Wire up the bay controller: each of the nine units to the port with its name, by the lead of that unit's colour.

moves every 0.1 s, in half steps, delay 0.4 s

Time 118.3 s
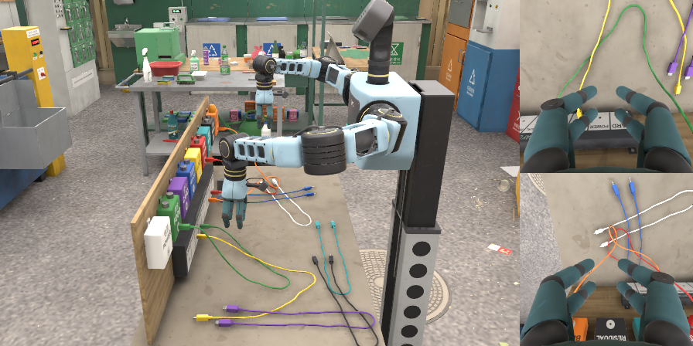C524 R504634673499600500496500400031t519476631i519523631m481523631r481476631e569593713 L485657528496600501488500401025t518521631i519480631m481480631r481520631e540588473

L507566380498504499500
L489564372498504499500
L476562375
L472576397
L472592427497502500500
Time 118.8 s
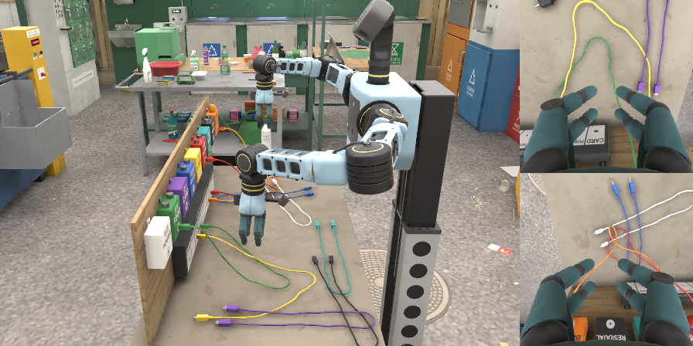C524 R504634673499600500496500400031t519476631i519523631m481523631r481476631e569592713 L494664505497600501485500401025t518521631i519480631m481480631r481520631e559594463

L477598458
L484588481e456508515
L492564494
L497536500
L500516500
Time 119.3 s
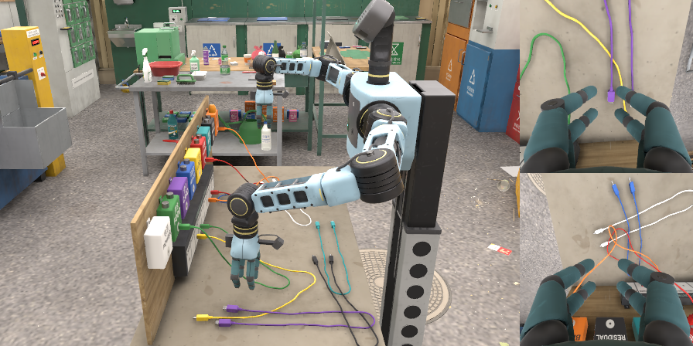C524 R504634672499600500496500400031t519476631i519523631m481523631r481476631e569592713 L489683484499600501483500401025t518521631i519480631m481480631r481520631e558597463

hold
hold
hold
hold
hold
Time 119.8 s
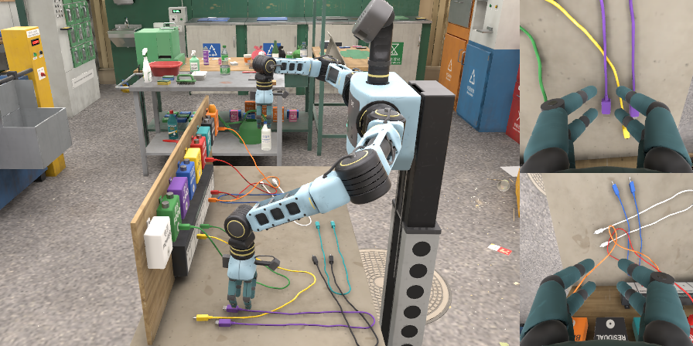C524 R504634673499600500496500400031t519476631i519523631m481523631r481476631e569592713 L488690484498600500483500402025t518521631i519480631m481480631r481520631e554598465

L503498502
L502498504
hold
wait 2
L502516501t500495500i500504500m500504500r500495500
L500532503502500501500
